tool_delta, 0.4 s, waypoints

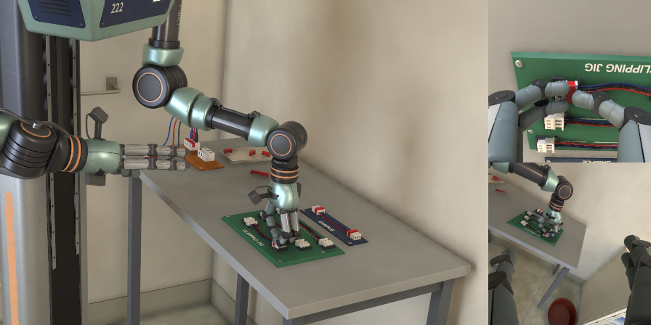R -125 456 1204, 78 29 56, 62 -45 -64, 126, tips 0 -75 146, 12 74 147, -12 74 147. L 120 714 1463, 0 100 0, -46 0 89, 3, tips 0 11 130, 12 -9 131, -12 -9 131. Base. Camera 736, 2 34 94, 100 -6 0

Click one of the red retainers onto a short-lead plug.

R500500500500500500500 L500501508500500500498t500482487i500515491m500515490 B500500500
